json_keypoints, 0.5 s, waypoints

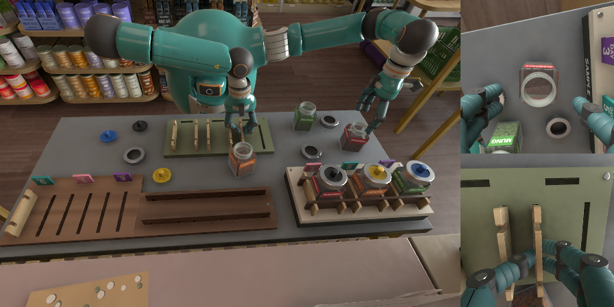R 379 75 49, 0 10 -100, 0 100 10, 0, tips 0 -8 145, 12 10 146, -12 9 146. L 425 438 128, 1 -1 -100, 97 -26 1, 82, tips 0 50 145, 12 -49 147, -12 -49 147. Base. Camera 916 -33 595, -63 9 -77, 10 99 4
{"right": {"points": [378.2, 63.5, 168.5, 378.6, 64.9, 48.1, 378.7, 85.0, 50.0], "thumb": [0.0, -7.7, 144.7], "index": [11.5, 9.8, 145.9], "middle": [-11.5, 9.4, 146.3]}, "left": {"points": [424.3, 438.7, 248.3, 474.9, 424.5, 128.9, 376.1, 450.8, 127.7], "thumb": [0.0, 50.5, 145.5], "index": [11.5, -48.9, 147.0], "middle": [-11.5, -48.9, 147.0]}, "base": [0.0, 0.0, 0.000]}

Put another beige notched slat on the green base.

{"right": {"points": [377.2, 63.5, 168.2, 379.1, 60.2, 47.3, 379.2, 89.3, 50.1], "thumb": [0.0, -12.0, 145.0], "index": [11.5, 14.7, 146.3], "middle": [-11.5, 14.3, 146.7]}, "left": {"points": [424.7, 438.4, 248.0, 475.5, 424.1, 128.6, 376.3, 450.6, 127.4], "index": [11.5, -49.3, 147.0], "middle": [-11.5, -49.3, 147.0]}, "base": [-0.6, -0.4, 0.000]}
